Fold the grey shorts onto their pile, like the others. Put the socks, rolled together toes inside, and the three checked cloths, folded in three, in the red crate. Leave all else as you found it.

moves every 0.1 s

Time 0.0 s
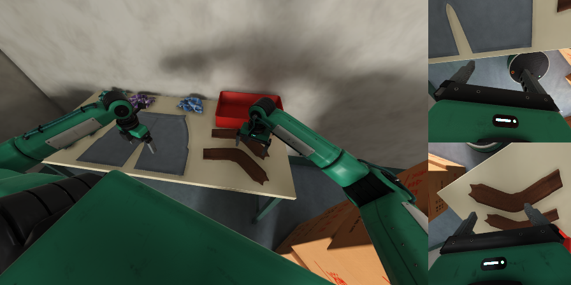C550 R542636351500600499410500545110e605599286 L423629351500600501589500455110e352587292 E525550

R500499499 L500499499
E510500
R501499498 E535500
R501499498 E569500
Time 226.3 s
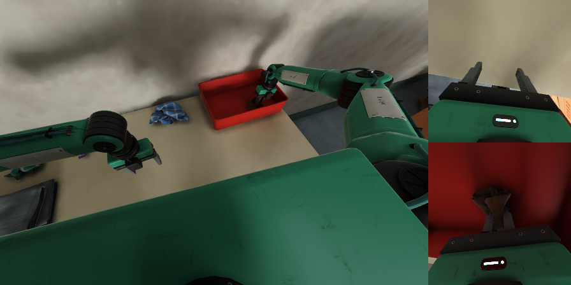C560 R568670411481598494592520532017e610579335 L440626296500600500593500537079e351575273 E486560

hold
R501503499500500499504
R503503500500500498510
R504503500500500497507
R503501500501500498510
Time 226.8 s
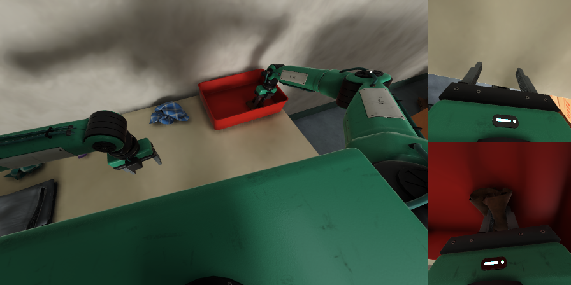C560 R569670411482598494593519532026e610579335 L440626296500600500593500537079e351575273 E486560

R504501500501500498500
R505502500501500498516
R504501500501500497500
R503500500501500497512
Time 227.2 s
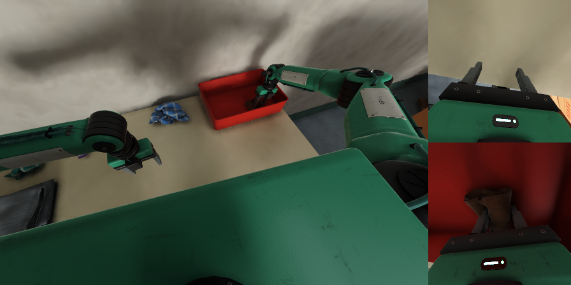C560 R570670412485599495593516532050e610579335 L440626296500600500593500537079e351575272 E486560

R503499500
R503499500500500498513
R504499500501500498500
R503499500501500498500
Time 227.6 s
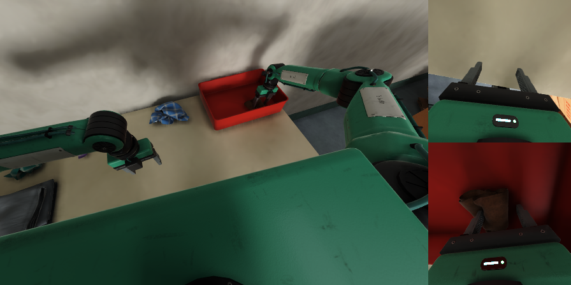C560 R572670412487599496594513533075e610578335 L440626296500600500593500537079e351575272 E486560

hold
hold
hold
R501495499e498495503
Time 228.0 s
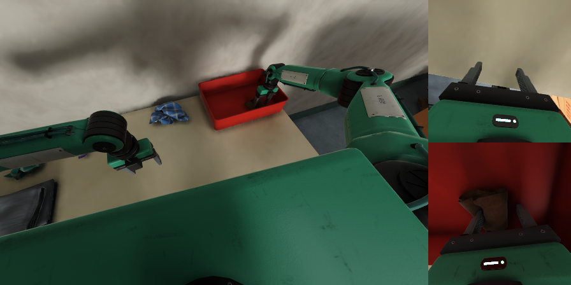C560 R572670412488599496594512532075e610578335 L440626296500600500593500537079e351575272 E486560

R501490499501500498500
R500480499501500497500
R498472498501500497503
R497466498502500496500
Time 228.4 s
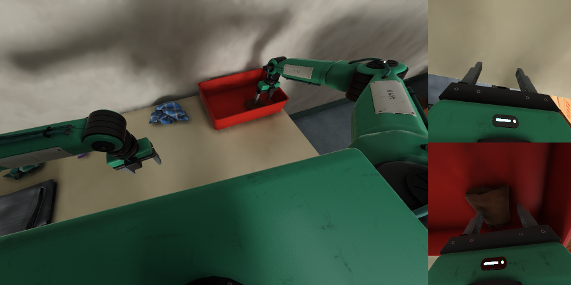C560 R572661412492600497594508532078e612572335 L440625296500600500593500537079e351574272 E486560

R496463497502500496500
R496463494501500497500
R496464489501500497500
R495465483
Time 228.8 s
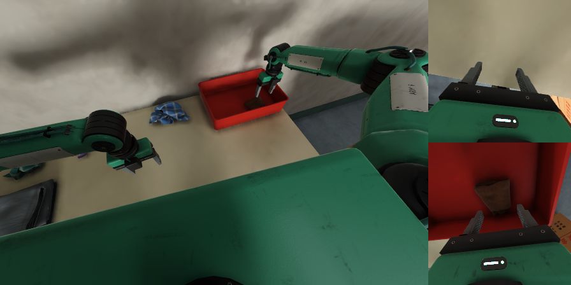C560 R570645409497600500594503533078e616564333 L440625296500600500593500537079e351574272 E486560

R496466479500500498500
R496470478500500498500
R496475479500500498503
R497483483500500499500
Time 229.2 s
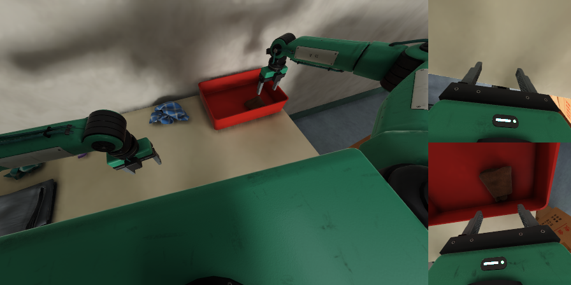C560 R569635401500600500594500533081e623558328 L440625296500600500593500537079e351574273 E486560

R498490489
R499495494
hold
hold
hold
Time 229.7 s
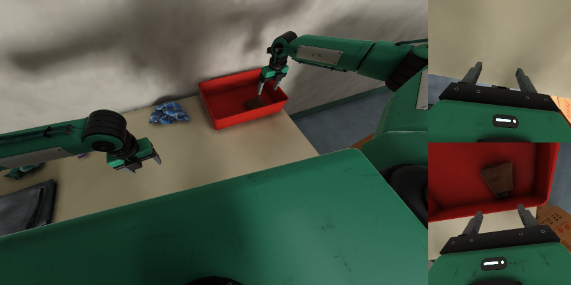C560 R568632398500600500594500533081e624557327 L440625296500600500593500537079e351574273 E486560

hold
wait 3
R495498497500502500500 L497500504500501500500
R490496495500504500500 L494500510500503500500
R481494493501508500500 L489500519500507500500
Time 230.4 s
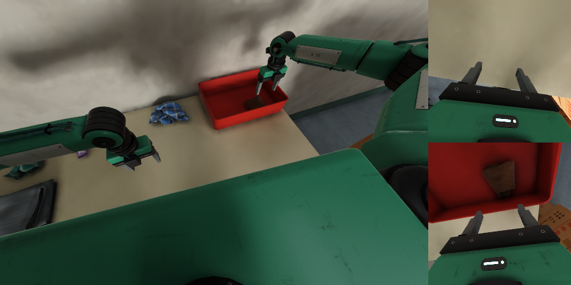C560 R565631397500600500596500529081e624557327 L438625299500600500594500534079e350574272 E486560

R474493490501512500500e489495509 L484501528500510500500
R467492488500514500500e486494511 L480503536501512500500
R463492488500516500500e483496513 L479504540501513500500
R461494488500517500500e481499514 L479504540501514500500
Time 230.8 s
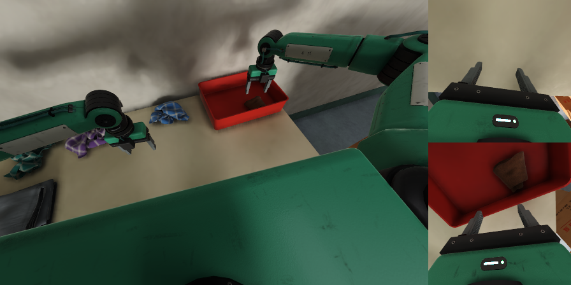C560 R551629393500600500600500507081e619555331 L431627316500600500599500516079e349573271 E486560

R461495488500518500500e480498514 L480504539501514500500
R462496488500518500500e477497515 L482505536500514500500
R462496489500517500500 L483506535500514500500
R461497489500517500500 L484506534501514500500
